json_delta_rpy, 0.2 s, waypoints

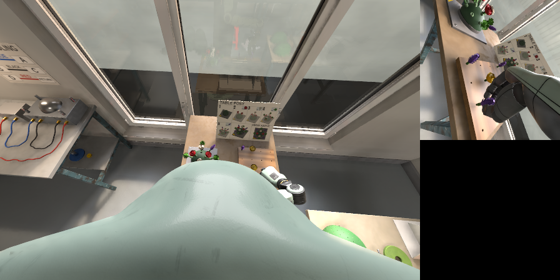R 342 -340 56, 17 -24 -96, 81 59 0, 14, tips 20 38 148, 30 71 150, 8 71 149, -13 48 76. Base. Camera 96 4 943, 49 3 -87, 6 -100 0

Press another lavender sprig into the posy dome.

{"arm": {"position": {"x": 0.0, "y": -0.1, "z": 14.9}, "grip": 0.00, "thumb": {"thumb_x": 2.0, "thumb_y": 22.0, "thumb_z": -8.0}, "index": {"index_x": -1.8, "index_y": -12.3, "index_z": -4.3}, "middle": {"middle_x": 0.1, "middle_y": -10.1, "middle_z": -4.2}, "ring": {"ring_x": 0.0, "ring_y": 0.0, "ring_z": -3.0}}}
